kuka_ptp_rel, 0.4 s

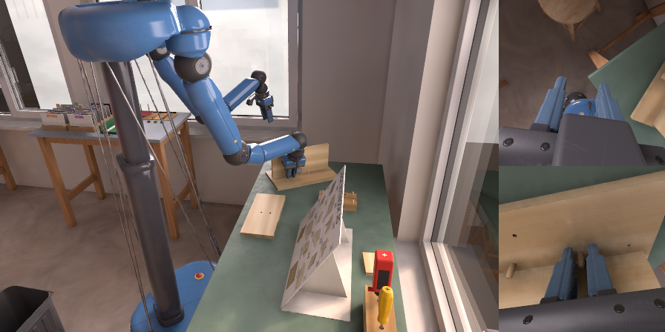R joints -11 15 72 22 -79 -71, 533 -43 832, 7 38 -92, -98 18 0, 17. L joints 5 22 96 0 -106 -3, 592 262 1003, 20 2 -98, 3 -100 -1, 39. Torso joints 765. Base. Camera -265 -1304 1648, 38 81 -46, 89 -45 -6

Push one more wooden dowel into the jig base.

R: PTP_REL {A1 1.12, A2 -0.90, A3 3.28, A4 0.01, A5 -2.59, A6 -0.18}
L: PTP_REL {A1 -0.04, A2 -0.07, A3 0.15, A4 -0.02, A5 -0.04, A6 0.03}
